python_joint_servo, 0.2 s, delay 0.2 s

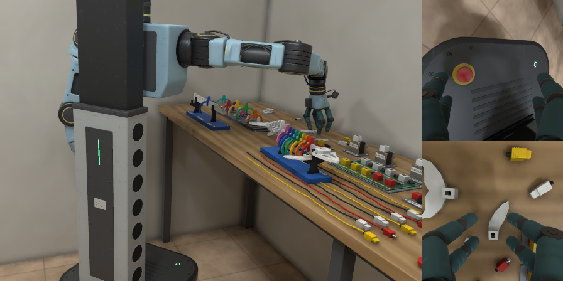R joints 95 87 -106 91 -98 72 -43, 443 -541 809, 14 -12 -98, -65 -76 0, 38, tips 18 -27 131, 19 27 131, -19 27 131, -19 -27 131. L joints -15 15 -45 45 -60 13 -161, 126 107 345, 19 -49 -85, -5 -87 49, 112, tips 19 66 131, 19 -66 131, -19 -66 131, -19 66 131. Torso joints 598. Base. Camera -1116 -833 1173, 87 41 -27, 44 -90 5
right.servo_j([1.661, 1.517, -1.843, 1.593, -1.703, 1.263, -0.758])
right.gripper.move(0.038)
right.move_thumb(0.018, -0.027, 0.131)
right.move_index(0.019, 0.027, 0.131)
right.move_middle(-0.019, 0.027, 0.131)
right.move_ring(-0.019, -0.027, 0.131)
left.servo_j([-0.267, 0.266, -0.784, 0.789, -1.042, 0.223, -2.812])
left.gripper.move(0.112)
left.move_thumb(0.019, 0.066, 0.131)
left.move_index(0.019, -0.066, 0.131)
left.move_middle(-0.019, -0.066, 0.131)
left.move_ring(-0.019, 0.066, 0.131)
torso.move(0.598)
base.move(0.000, 0.000, 0.000)

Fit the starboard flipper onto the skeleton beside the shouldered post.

right.servo_j([1.651, 1.518, -1.848, 1.599, -1.717, 1.244, -0.745])
right.gripper.move(0.039)
right.move_index(0.019, 0.028, 0.131)
right.move_ring(-0.019, -0.026, 0.131)
